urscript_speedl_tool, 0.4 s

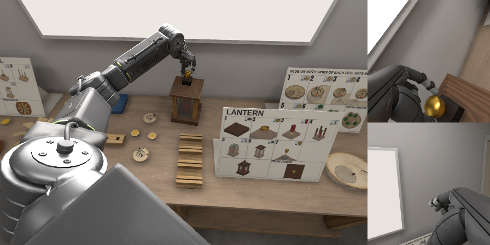R 452 -39 144, -31 62 72, 73 -33 60, 81, tips 13 -10 103, 18 89 104, 3 89 105, -11 90 102, -24 88 86. L 16 437 635, -3 100 0, -56 -2 -83, 16, tips 2 -19 105, 25 -57 106, 5 -38 58, -8 -35 52, -18 -33 47. Base. Head 39 51. Camera 706, 0 78 63, 100 0 0

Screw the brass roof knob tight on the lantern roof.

speedl(in_tool([0.000, 0.000, 0.000, 0.00, 0.00, 0.00]), a=5) # right
rq_move(0) # right
set_thumb([0.000, 0.000, 0.000]) # right
set_index([0.000, 0.000, 0.000]) # right
set_middle([0.000, 0.000, 0.000]) # right
set_ring([0.000, 0.000, 0.000]) # right
set_little([0.000, 0.000, 0.000]) # right
speedl(in_tool([0.000, 0.000, 0.000, 0.00, 0.00, 0.00]), a=5) # left
rq_move(222) # left
set_thumb([0.020, -0.025, -0.002]) # left
set_index([-0.015, 0.023, -0.003]) # left
set_middle([0.000, 0.000, 0.000]) # left
set_ring([0.000, 0.000, 0.000]) # left
set_little([0.000, 0.000, 0.000]) # left
set_base([0.000, 0.000, 0.000])
set_head([0.00, 0.00])
